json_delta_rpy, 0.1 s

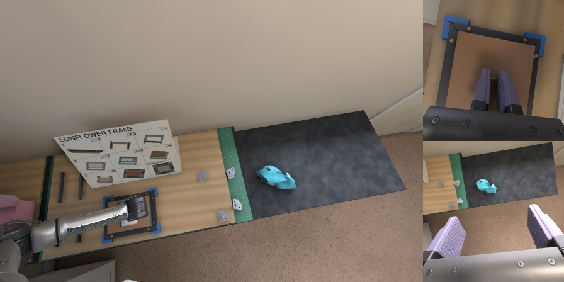R 277 -401 674, 52 12 -85, 34 -94 8, 94. L 163 378 69, -21 58 -79, 94 35 0, 13. Base. Head 10 68. Camera 216 10 933, 36 6 -93, 17 -99 0

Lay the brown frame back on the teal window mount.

{"left": {"position": {"x": 0.6, "y": 0.7, "z": -1.0}, "grip": 0.07}}
